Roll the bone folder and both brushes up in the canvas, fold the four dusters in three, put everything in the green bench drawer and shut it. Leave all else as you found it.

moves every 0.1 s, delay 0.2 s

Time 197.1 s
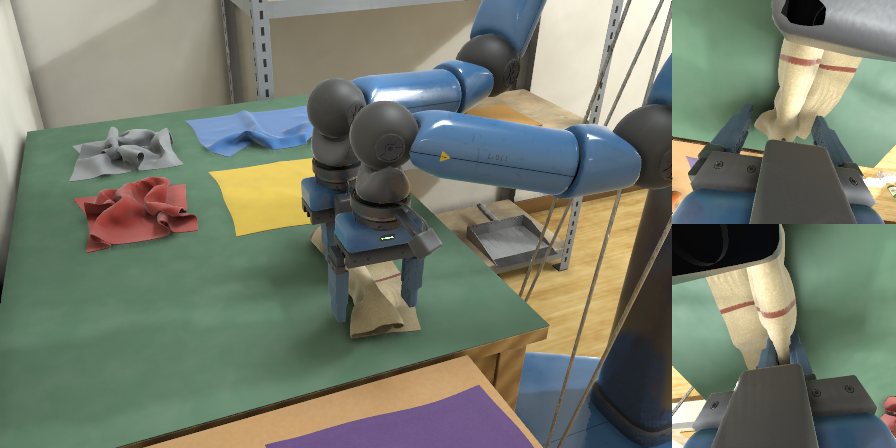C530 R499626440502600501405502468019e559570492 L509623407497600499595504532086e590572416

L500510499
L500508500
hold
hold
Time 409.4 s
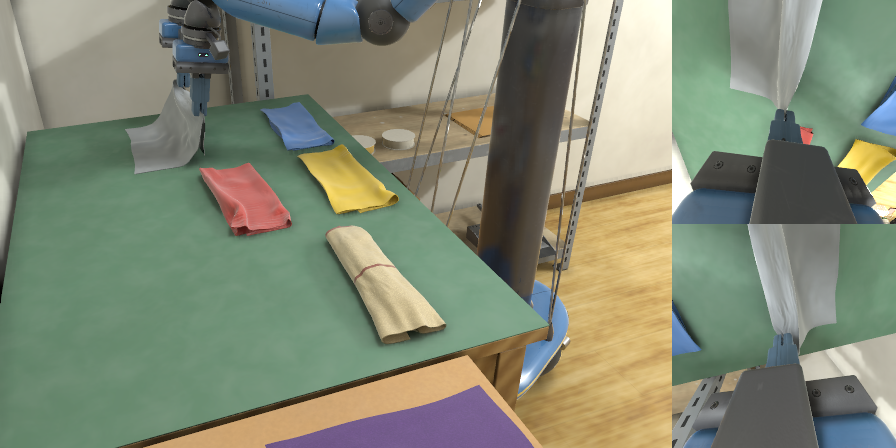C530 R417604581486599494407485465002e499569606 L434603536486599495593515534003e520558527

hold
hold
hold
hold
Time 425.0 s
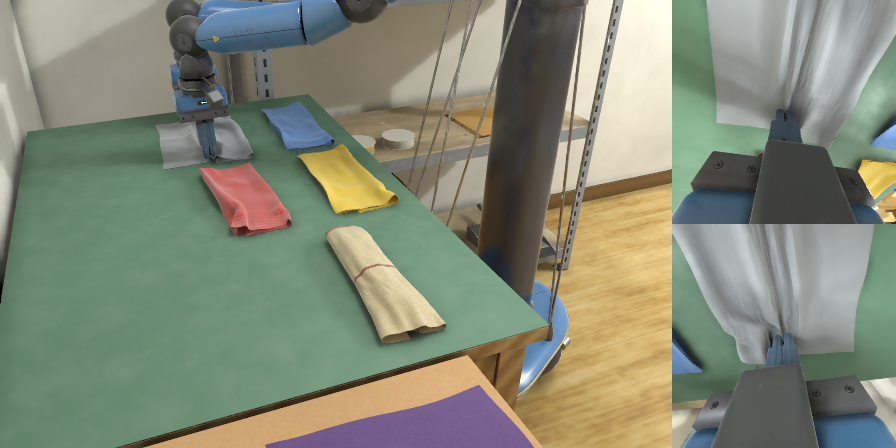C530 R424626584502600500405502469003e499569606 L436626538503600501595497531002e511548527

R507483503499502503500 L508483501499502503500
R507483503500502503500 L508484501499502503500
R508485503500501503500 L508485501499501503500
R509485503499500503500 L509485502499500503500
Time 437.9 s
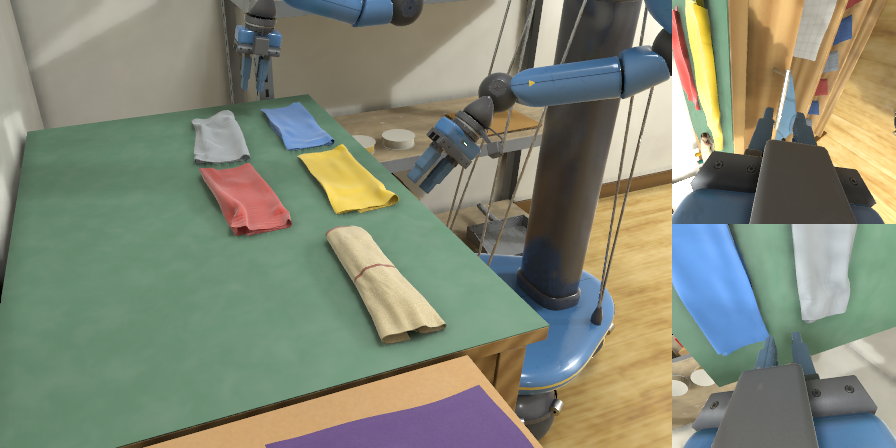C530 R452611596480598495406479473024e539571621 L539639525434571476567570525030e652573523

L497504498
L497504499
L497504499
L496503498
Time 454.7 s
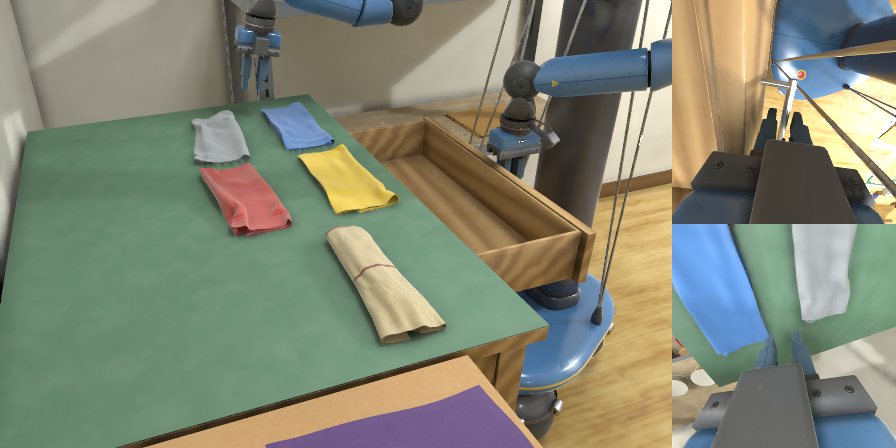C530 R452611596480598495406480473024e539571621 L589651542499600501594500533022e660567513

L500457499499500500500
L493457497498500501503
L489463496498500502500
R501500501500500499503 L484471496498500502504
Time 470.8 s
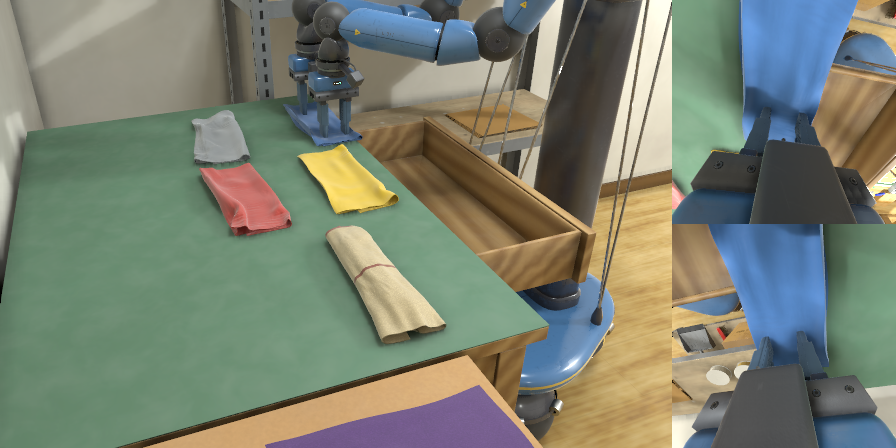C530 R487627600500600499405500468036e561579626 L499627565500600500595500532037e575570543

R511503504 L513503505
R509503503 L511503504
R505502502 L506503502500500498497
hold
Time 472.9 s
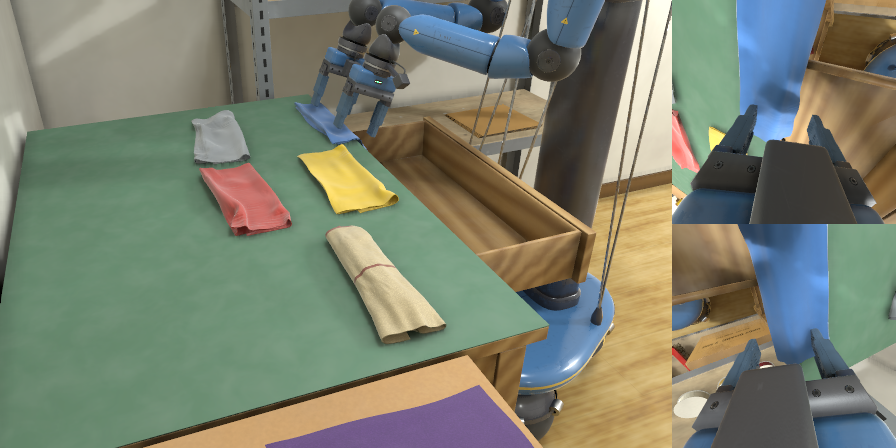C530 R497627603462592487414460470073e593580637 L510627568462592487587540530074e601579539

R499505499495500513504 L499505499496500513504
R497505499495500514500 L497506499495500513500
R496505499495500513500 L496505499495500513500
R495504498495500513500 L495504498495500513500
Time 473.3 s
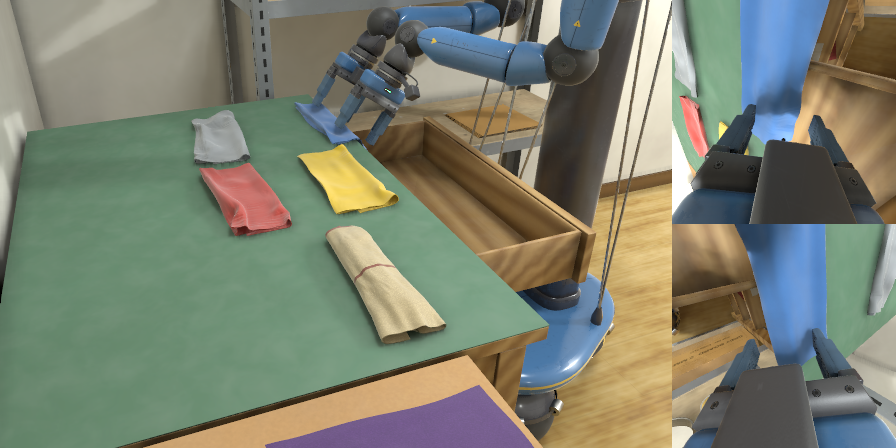C530 R497629603445581480424441473077e603577641 L509629568445581481577558527078e608580536

R494503498495500513500 L494504497496500513500
R494503498496500509500 L494503498497500510500
R493503497498501506503 L494502497498500506503
R491502496499500505500 L491502497498500504500
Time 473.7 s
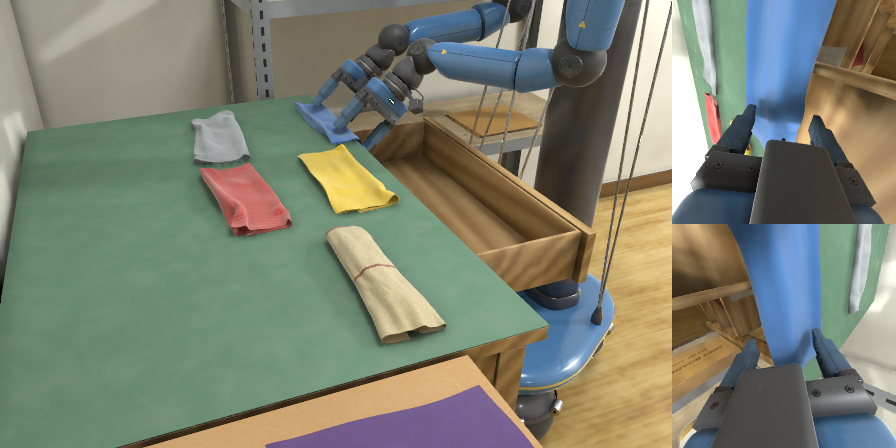C530 R494631603431568475436426478077e609575642 L507631567430568476564574522078e612581534

R491501496499500504500 L490502496499500504500
R494501498499500502500
L499500499
hold
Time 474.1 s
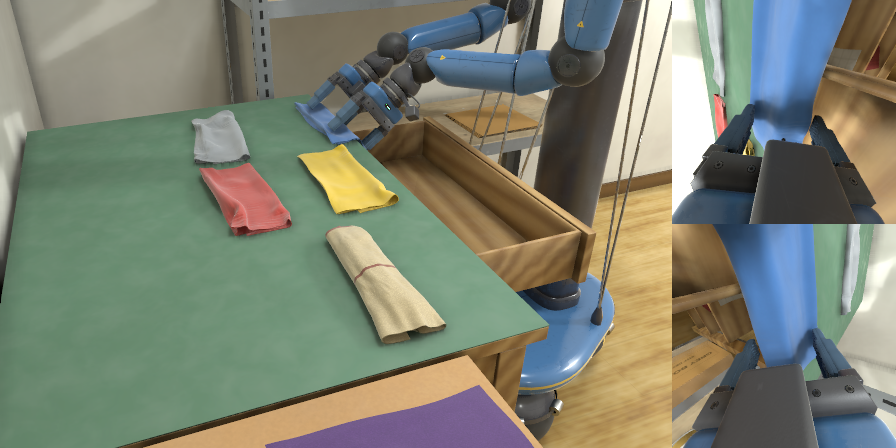C530 R491632601426562474441422480080e608576642 L503632566426562475559578521081e611581535

hold
hold
hold
R497499499 L496500499499500500500
R495499498500501501494 L494499498498500501494
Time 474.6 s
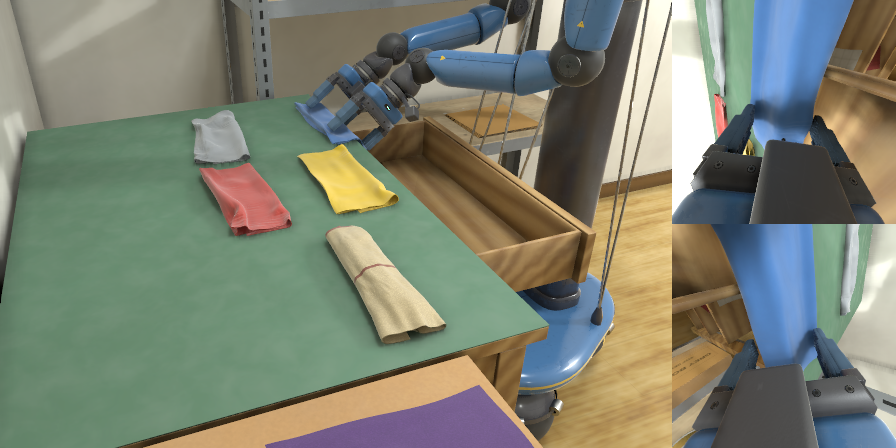C530 R491632601426562474441422480080e607576642 L503632566426562475559578521081e611581535

R498498499 L497497500
R502497500500500500487 L502496502500500500487
R506495502 L506495502
R507494503500500500489 L507495502500500500488
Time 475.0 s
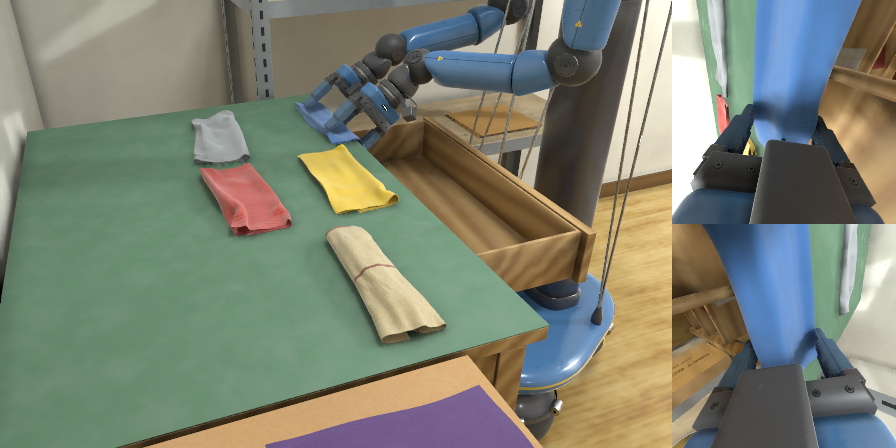C530 R489631601425561475442421480080e606576642 L502631566425561474558579519081e610580536

R507495503 L507495502
R507495502500500500489 L506495502500500500489
R506494502 L506495502
R505495502500500500488 L505494502500500500488
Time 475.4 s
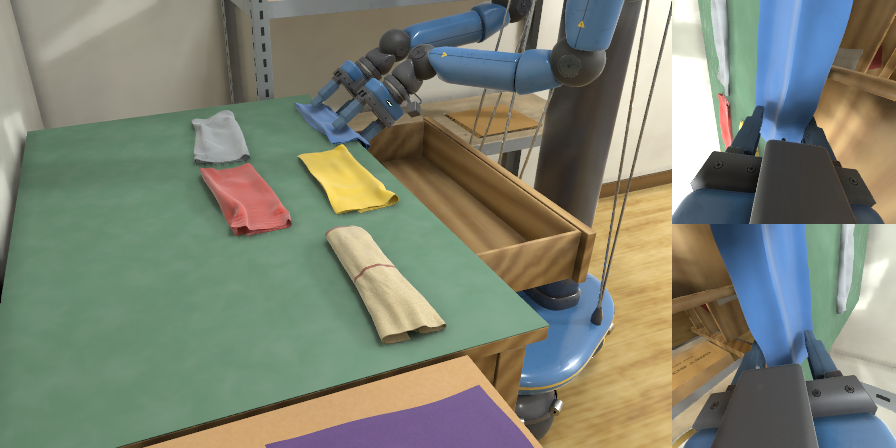C530 R492629602426562474442421480057e609575643 L504629567425561474558579520057e611581535

R504495501 L504494502
R503494501500500500488 L503494501500500500488
R503495501 L502495501
R502496501500500500489 L502497501500500500490
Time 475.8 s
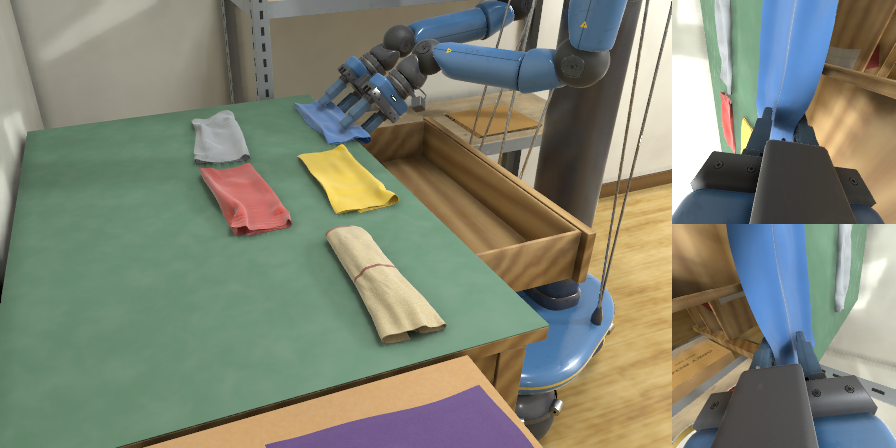C530 R494627602426562474442421480034e612574644 L507627567426562474558579520034e613581534

R502498500 L503498501500500500489
R502500501500500500489 L503499501500500500494
R502501501 L502500500500500500495
L501501500
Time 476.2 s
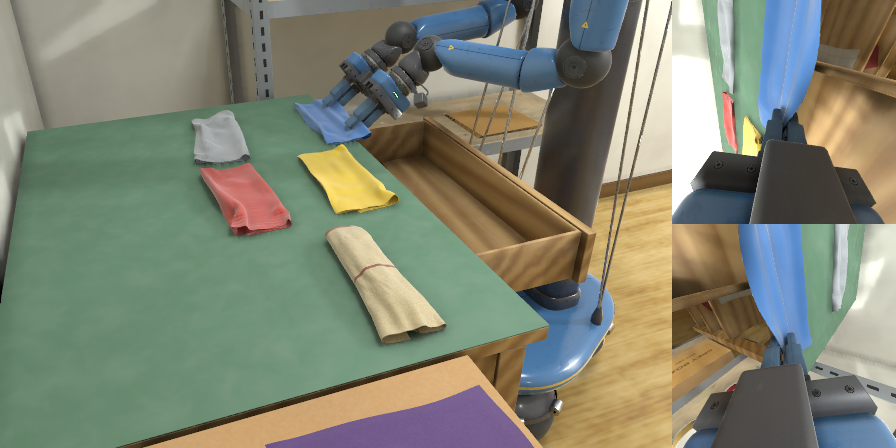C530 R495625603426562474442421480011e613573644 L508625568426562474558579520011e614581533

R501500500
hold
hold
hold
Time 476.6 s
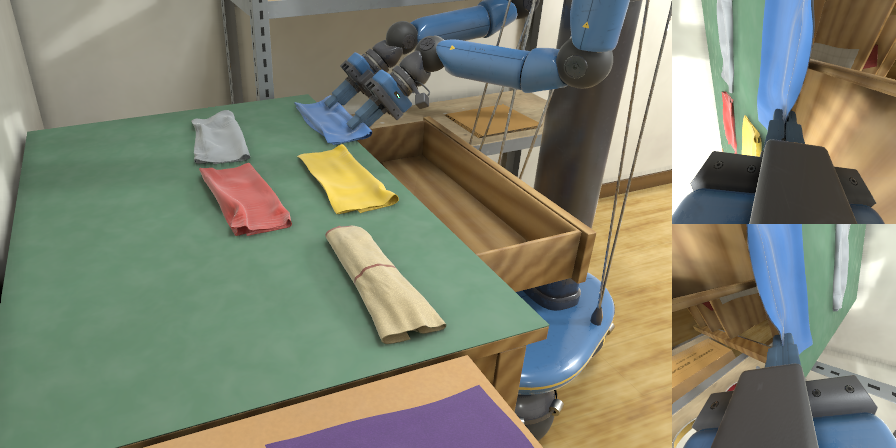C530 R496626603426562474442421480003e613573645 L508626568426562474558579520007e614581533

hold
R499492500501500499500 L500492500500500499500
R499485499501500498500 L499484500501499498500
R499482499501500497500 L499482500502499496500
R499482499501500496500 L499482499502500496500
R499482500502500495500 L500482499501500496500
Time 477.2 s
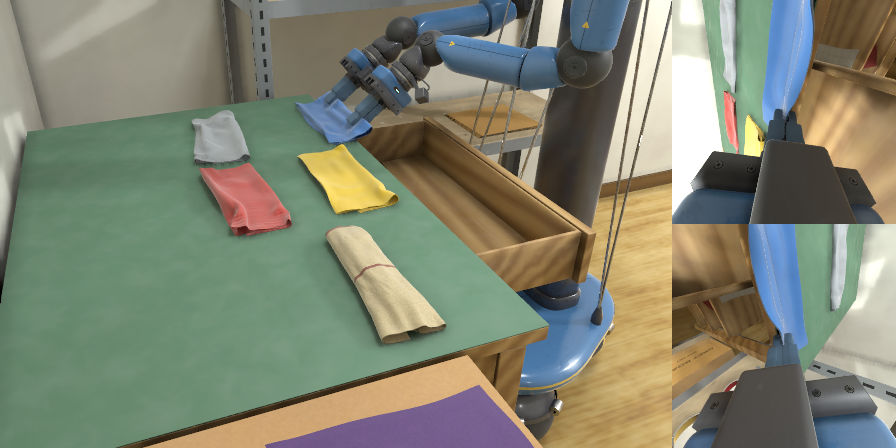C530 R496623603426563475441422479003e613573645 L508623568426562474559578520007e614581533

R500482500502500495500 L500482500501500495500
R500482500502500495500 L500482500502500495500
R500483500502500496500 L500483500502500495500
R500489500501500497500 L500489500
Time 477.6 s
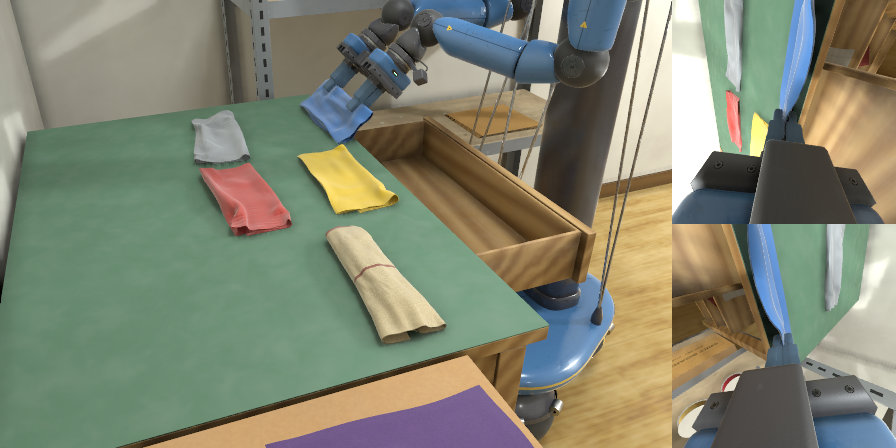C530 R496615603430568476436426478003e611574644 L508615568430568476564574522007e612581534

hold
hold
hold
hold
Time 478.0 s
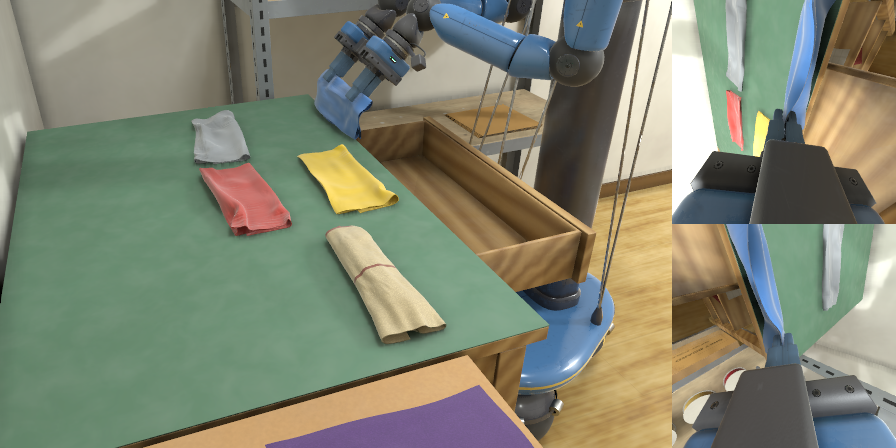C530 R496610603434572478432430477003e609575643 L508610568434572477568570523007e611580535

hold
hold
hold
hold
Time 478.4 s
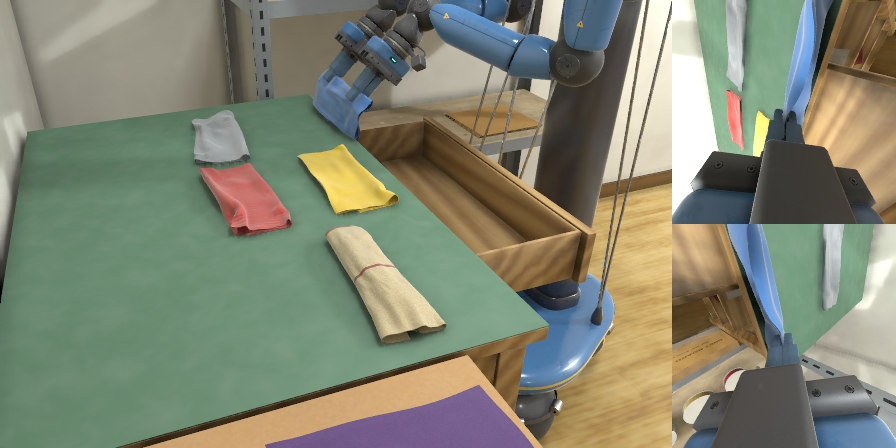C530 R496610603434572478432430477003e609575643 L508610568434572477568570523007e611580535

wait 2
R509499493 L509499493
R518498485 L517498486
R520497481 L519498482
R517498480 L517498480
R515500478 L514500477
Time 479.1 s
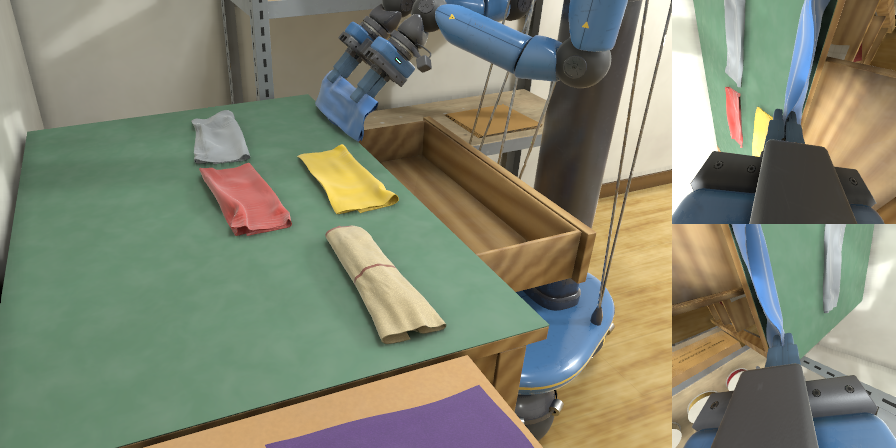C530 R498610601434572478432430477003e610574647 L510610566434572477568570523007e614581532

R513502476 L512501476
R512503474 L512502475
R512503474 L512503475
R512504476 L512504476
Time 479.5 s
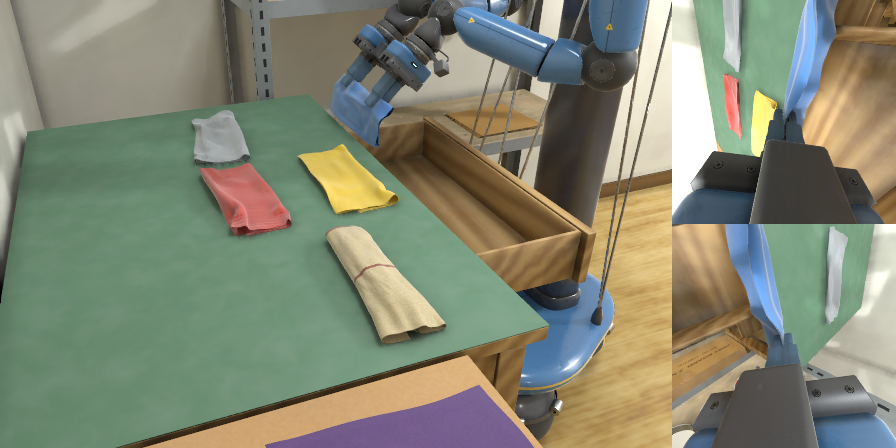C530 R506609590434572478432430477003e605574655 L518609555434572477568570523007e623580527

R511505478 L511505477
R508508480 L509508480
R507512482 L506512482
R506519484 L505519484
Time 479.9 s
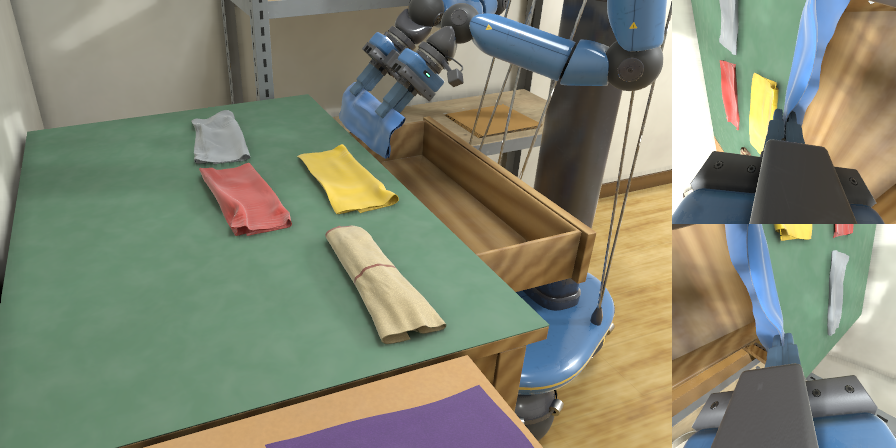C530 R511611579434572478432430477003e597576656 L523611544434572477568570523007e633579523

R505522487 L505522487
R502514493 L504514492
R501504497 L501504498
hold
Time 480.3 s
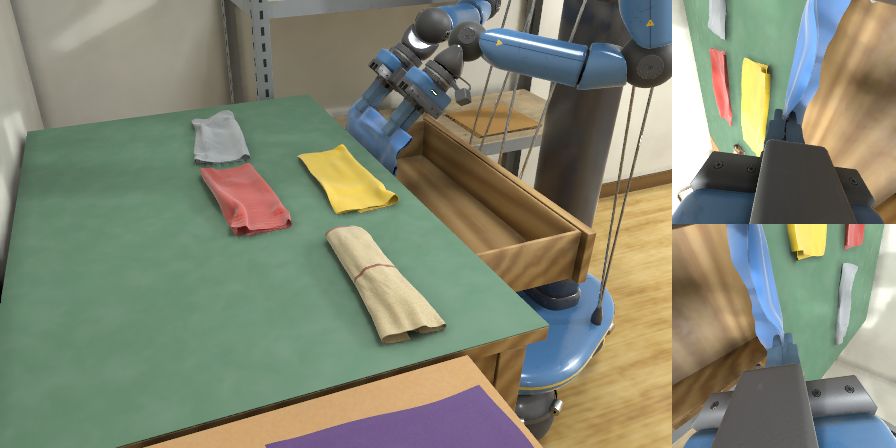C530 R513619572434572478432430477003e592577654 L525619537434572477568570523007e639578523

hold
R500500501 L500500500
hold
hold
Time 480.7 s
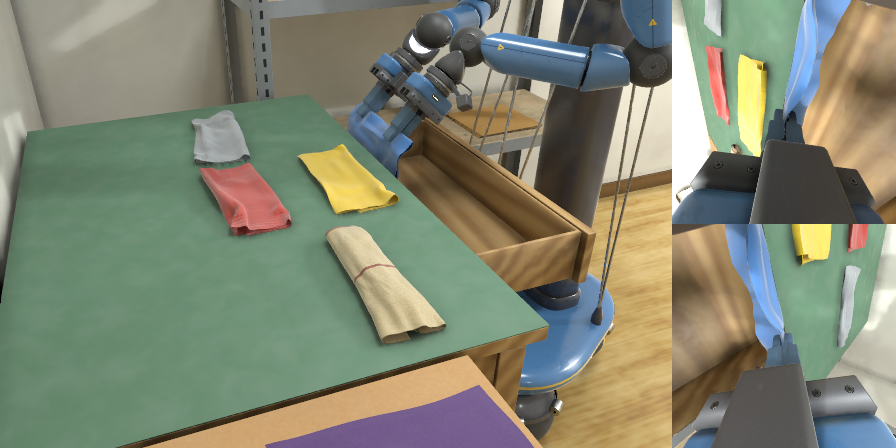C530 R514620571434572477432430477003e591577654 L525620537434572477568570523007e639577523

R500500501
hold
hold
hold
hold
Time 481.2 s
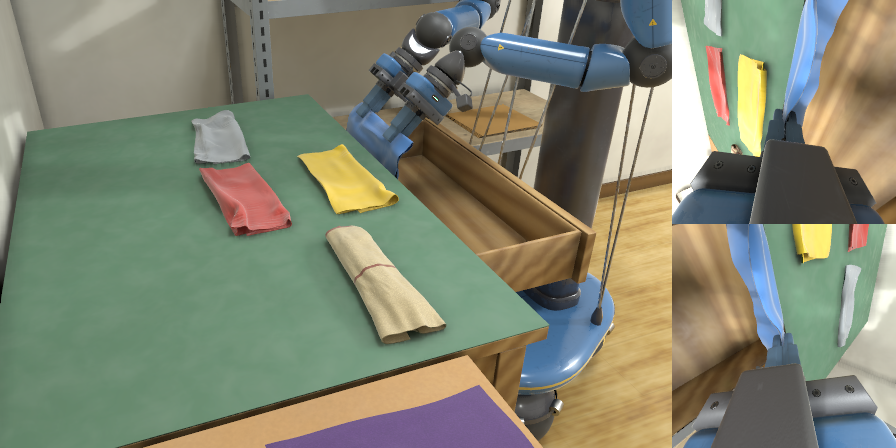C530 R514620572434572478432430477003e592577654 L525620537434572477568570523007e639577523

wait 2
R500500500
R500504499 L500503499
R499511497 L500511498
R499516496500499500500 L500516497
R499517497 L499518497
R498517498 L498517498501500499500
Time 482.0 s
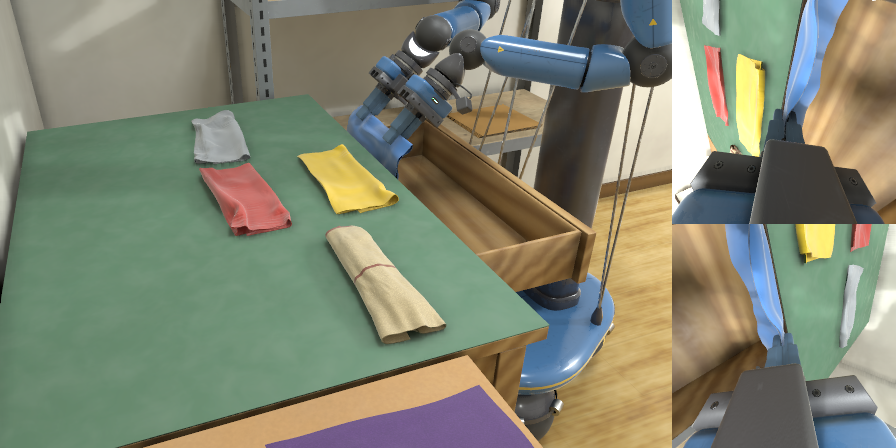C530 R513622571434572478432430477003e591577654 L525622536434572477568570523007e639577523

R498517498 L498517499
R497517498 L498517499
R497517499 L497517498
R500516501500500499500 L499516500
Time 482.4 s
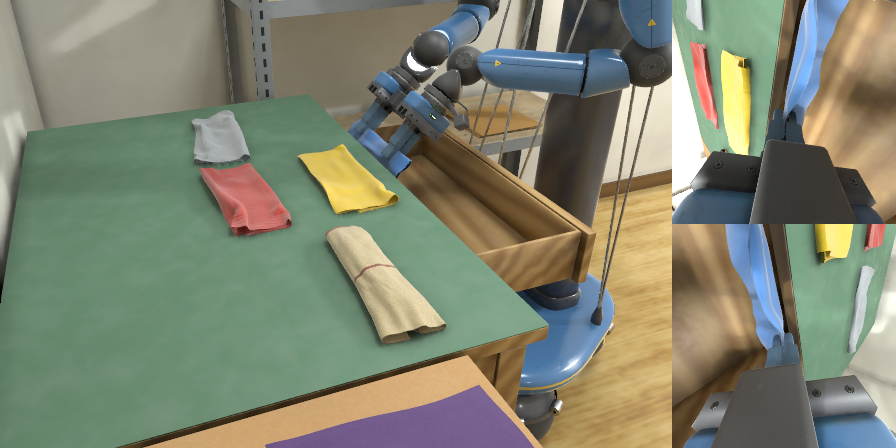C530 R513630570434572477432430476003e591578652 L525630535435572478568569524007e638578524

R505515502500500498500 L505515502500500499500
R509514503501500497500 L510514503501500497500
R513513505501500497500 L513513505501500497500
R515513506502500496500 L514513506502500496500
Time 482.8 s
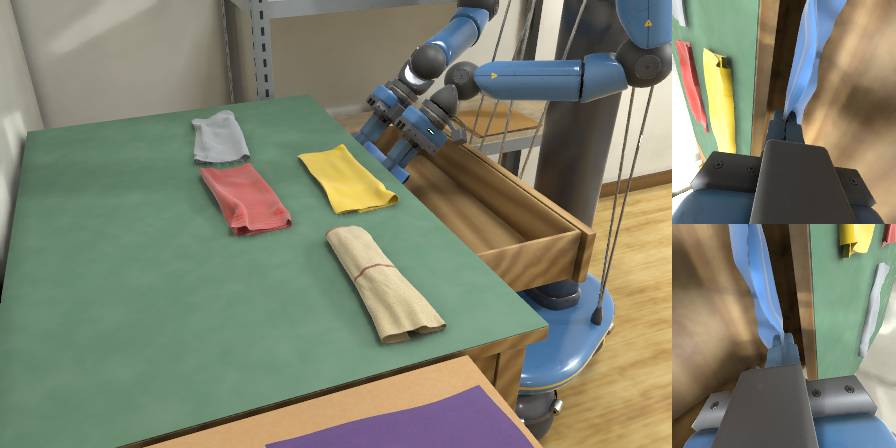C530 R513637570435573477431431476003e590578651 L525637535435573477569569524007e637578524

R514513505502500494500 L514513505502501494500
R513513505502500493500 L514513505502500493500
R513513505503500492500 L514513505503500492500
R514513505503500492500 L514513505503500492500
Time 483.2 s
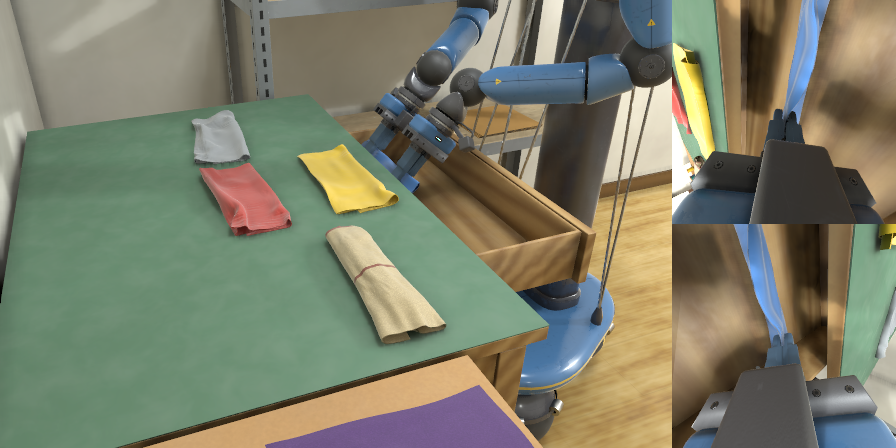C530 R518643572440577479427436475003e590578653 L531643537440577479573563525007e639578523

R514513505503500493500 L514513505503500493500
R514513505503500493500 L514513506503500493500
R514513505502500493500 L514513506502500493500
R511510504502500494500 L510509504502500494500
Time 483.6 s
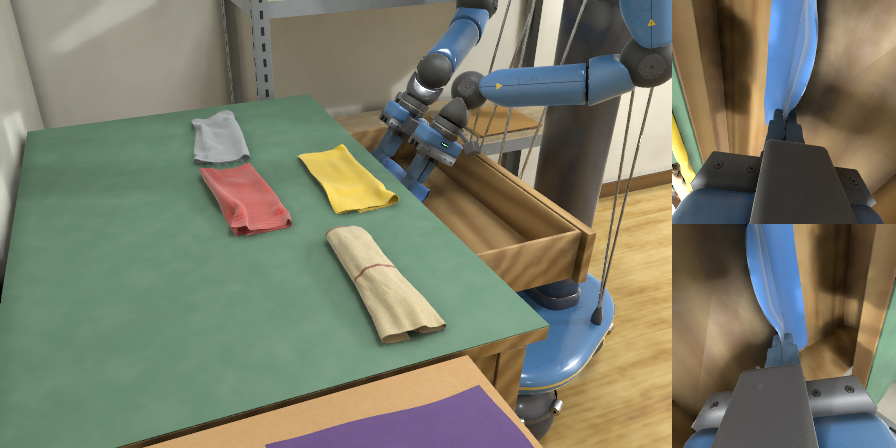C530 R524648574448583482421445473003e590578653 L536648539448584482579555527007e639578523

L504504502
hold
L500500500
hold
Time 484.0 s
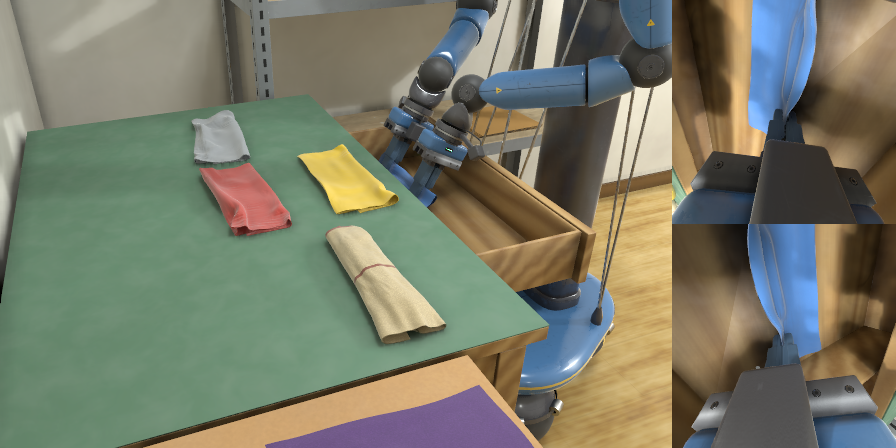C530 R529653576456588485417453471003e590578653 L541653541456589485584546529007e638578523

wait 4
R500499500500500500510 L500499500500500500505
R501499500500500500519 L500499500500500500516
hold
hold
hold
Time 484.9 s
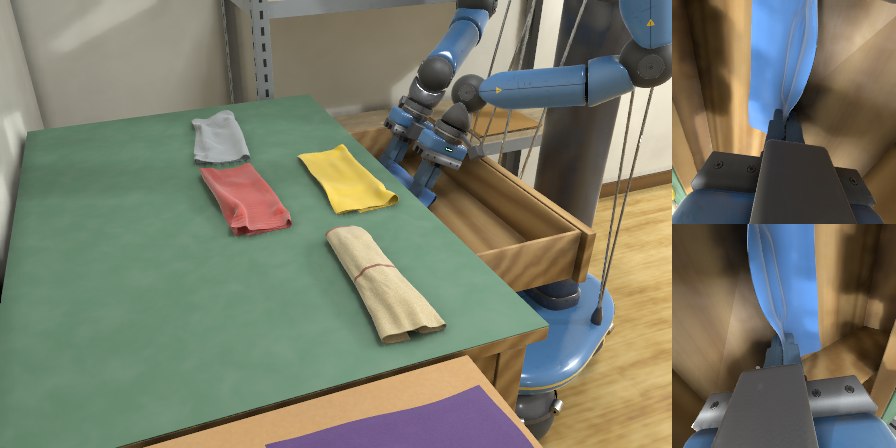C530 R529653576455588485417453471013e590578653 L541653541456589485584546529007e638578523

R501498500 L500498500
R505492502 L505492502499501501500
R509486504 L510486504
R509483504500500499500 L510483503500500500500
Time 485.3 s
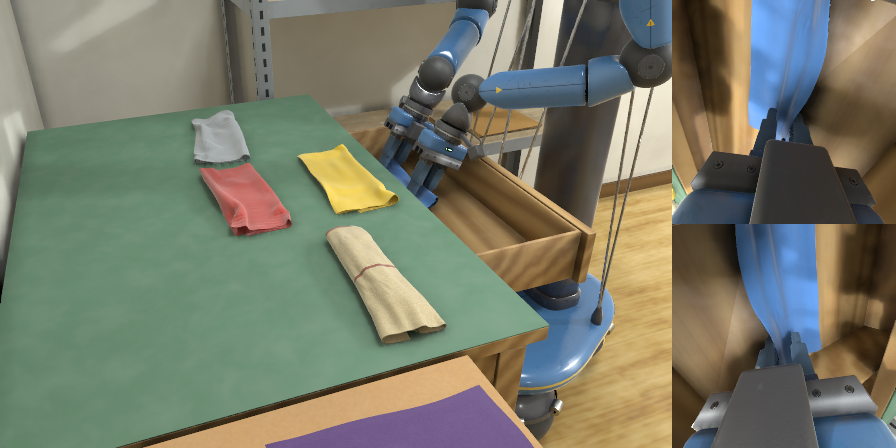C530 R529653576456588485417453471022e590578653 L541652541456589485584546529023e638578522

R507482503 L507482503501499499500
R505482501500500498500 L505482502501500498500
R504482501501500498500 L503482501501500497500
R502481501501500498500 L502481501501500497500
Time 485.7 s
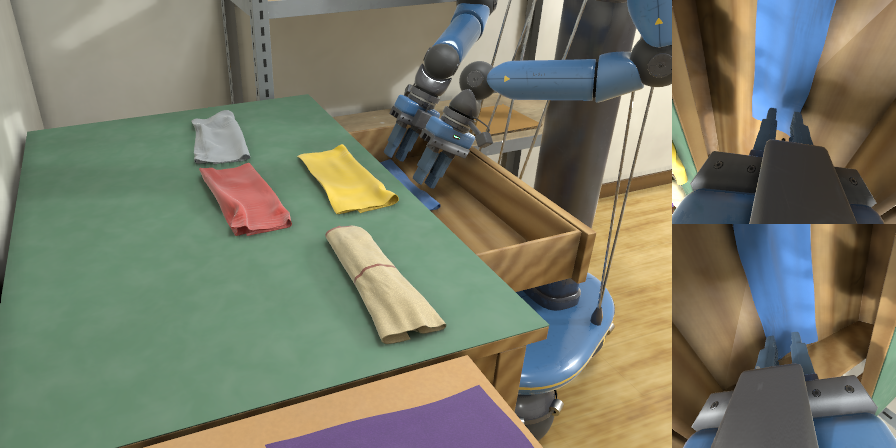C530 R533646577456589485416454471022e591576657 L545646543456588485584547529023e642576519

R502480501501500497500 L502480501501500498500
R502479501501500497500 L502479500501500498500
R501480500501500498500 L501481500501500497500
R500488500 L500488500
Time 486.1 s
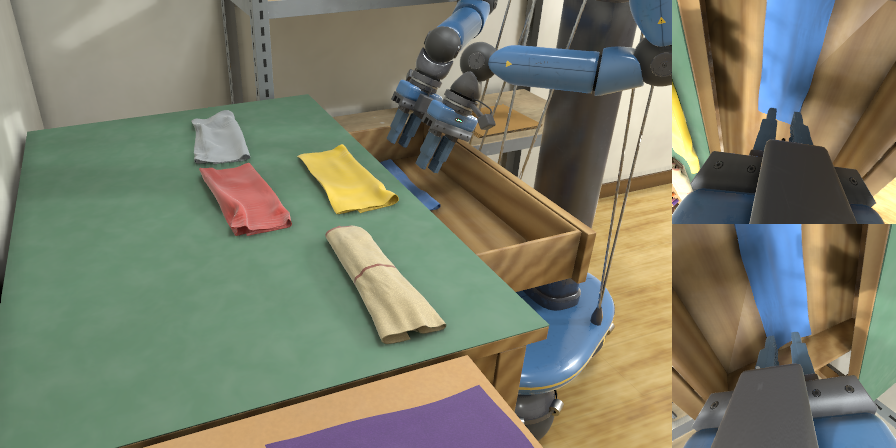C530 R534637578460590486415457470022e591576658 L546637543459590486585543529023e643576519

hold
hold
R500500500
R499497501500500500497 L498497501500500500497
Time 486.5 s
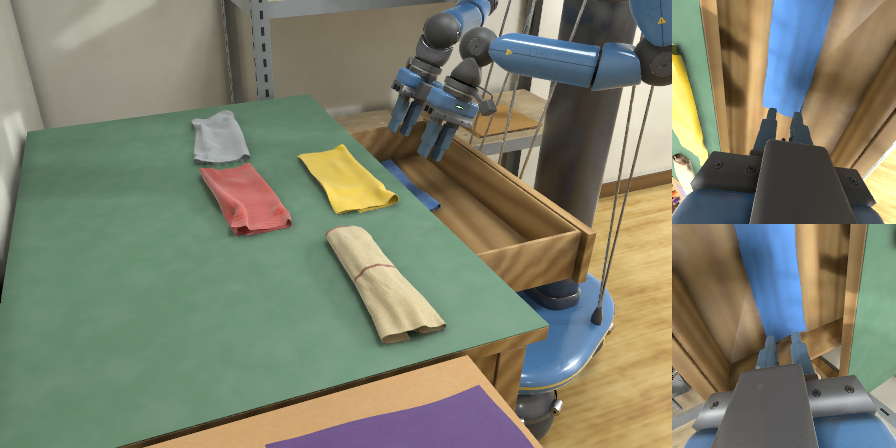C530 R534632578461591486414459470022e591576658 L546632543462591487586541530023e643576520

R489485505 L489485506
R479473510 L479473510
R473471511500501500497 L473471511499500500497
R470476510501501500496 L470476511499499500496
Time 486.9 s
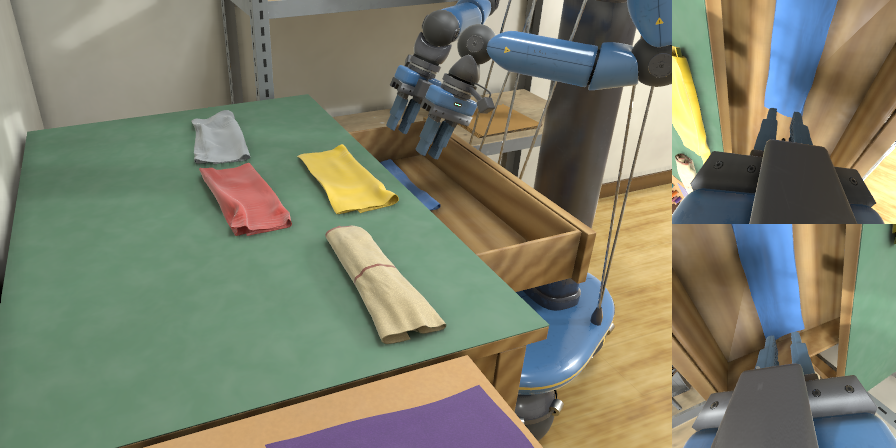C530 R532629579461591486414459470019e593576657 L544629544461591487586541530020e641577521

R468483509 L468484509
R467489507500500501500 L467490507500500500500
R464493507 L464493507500500501500
R462495506500500501500 L462494507500500501497
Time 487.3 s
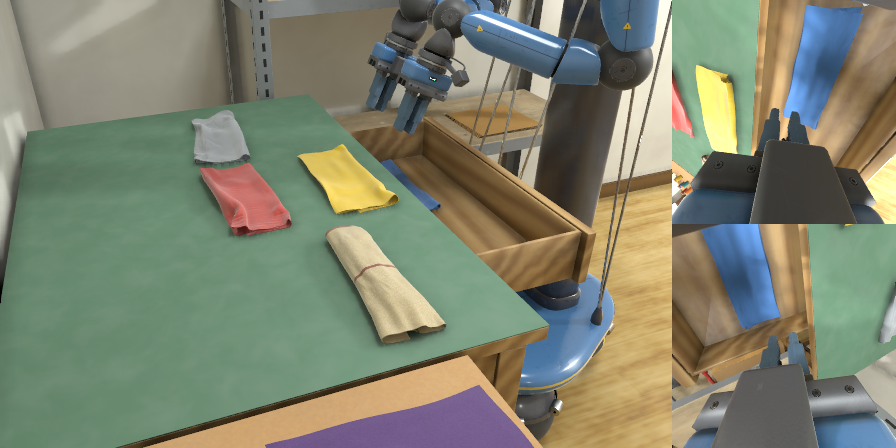C530 R520619583462592487413460470015e595578650 L532619549461591486586541530016e627580527

R459496505500500501500 L460495506500500501500
R458496505500500501496 L458496505
R458497504500500501500 L458496503499500501500
R458497502500500501495 L458496501499500502500
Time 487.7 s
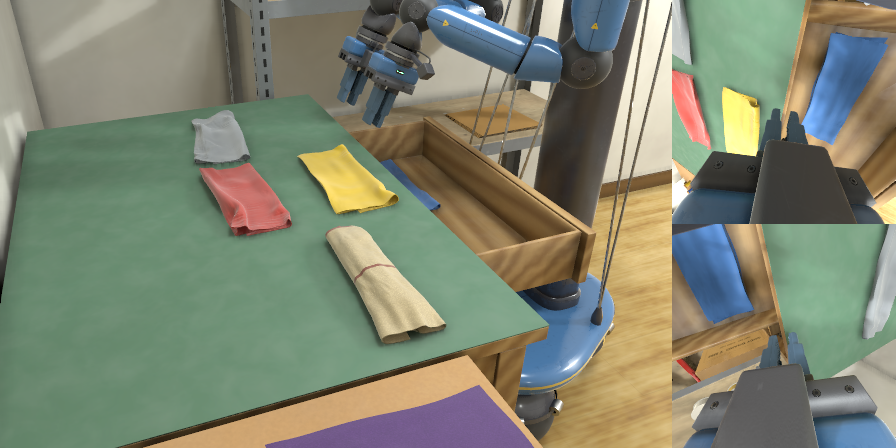C530 R503616586461591486414458470015e589580640 L515616552461591486586542530013e611581533

R458497500500500502500 L458497500
R459498499 L459498499500500501497
R461499498499501501500 L460499497500501501500
R462500497 L460500496
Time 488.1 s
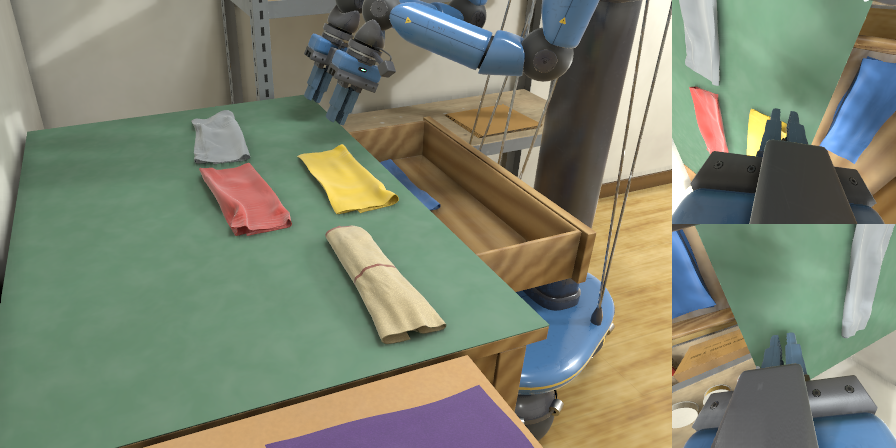C530 R487615587460591486414458470010e577581631 L499615553459590485585543530013e595578538

R462500496500501502500 L460500494500501502500
R462500495500501502503 L460500494
R462501494500501501500 L460500493500501501500
R463501494500501501500 L459501492499501501500
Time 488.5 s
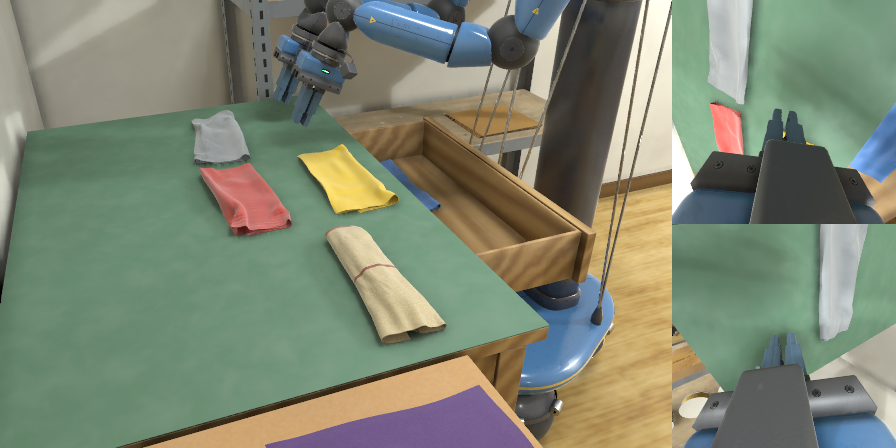C530 R467615587458590486415456472010e564579626 L478615551458590486585545529009e580573540

R464502493499501501496 L460502491499501502503
R465503492499501502500 L462503491500501502503
R466507490 L465507490500501501503
R470510490500501501500 L469510489500501501503
